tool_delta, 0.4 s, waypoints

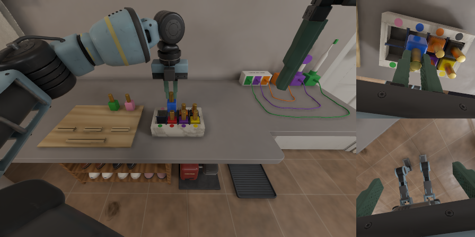R 195 78 142, 0 100 0, 93 0 -36, 110. L -25 265 426, 0 100 1, 100 0 -1, 17. Base. Camera 406, 0 67 74, 100 0 0

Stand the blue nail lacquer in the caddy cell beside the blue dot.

R500500500 L500502503500500500483 B500500500
